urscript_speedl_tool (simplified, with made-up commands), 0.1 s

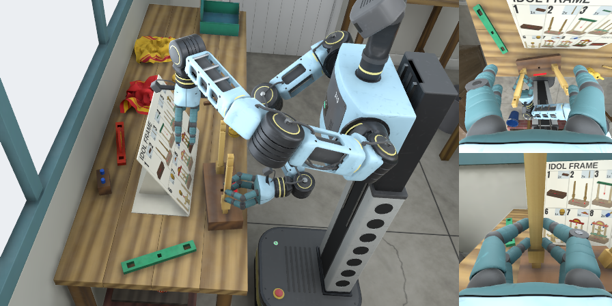R 66 958 780, -99 9 -10, -10 0 99, 13, tips 18 -14 130, 19 15 130, -19 15 131, -19 -13 131. L -59 752 846, 0 100 0, 3 0 100, 112, tips 19 66 131, 19 -66 131, -19 -66 131, -19 66 131. Base. Camera 1098, 5 71 70, 100 -7 0

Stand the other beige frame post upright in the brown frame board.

right: speedl(in_tool([-0.043, 0.009, 0.007, 0.00, 0.00, 0.00]), a=5)
right: rq_move(255)
right: set_thumb([0.000, 0.000, 0.000])
right: set_index([0.000, 0.000, 0.000])
right: set_middle([0.000, 0.000, 0.000])
right: set_ring([0.000, 0.000, 0.000])
left: speedl(in_tool([0.000, 0.000, 0.000, 0.00, 0.00, 0.00]), a=5)
left: rq_move(0)
left: set_thumb([0.000, 0.000, 0.000])
left: set_index([0.000, 0.000, 0.000])
left: set_middle([0.000, 0.000, 0.000])
left: set_ring([0.000, 0.000, 0.000])
set_base([0.000, 0.000, 0.00])
